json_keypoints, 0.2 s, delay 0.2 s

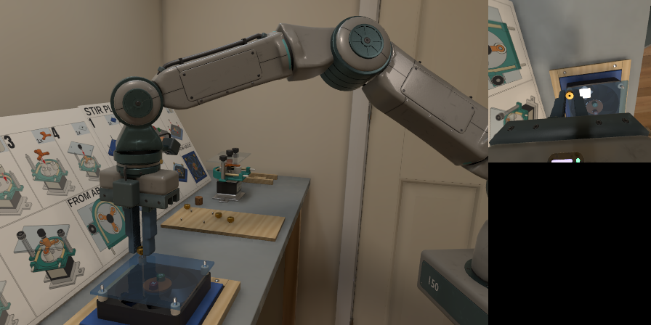R 707 -2 75, 0 0 -100, -92 40 0, 15. Base. Camera 609 585 341, -10 -97 -22, -100 10 2
{"arm": {"points": [706.8, -3.0, 194.9, 722.8, -9.4, 74.9, 691.1, 4.4, 74.9]}, "base": [0.0, 0.0, 0.000]}

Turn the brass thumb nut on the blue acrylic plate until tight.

{"arm": {"points": [706.8, -3.2, 193.7, 708.4, -12.2, 73.6, 704.0, 7.3, 73.8]}}
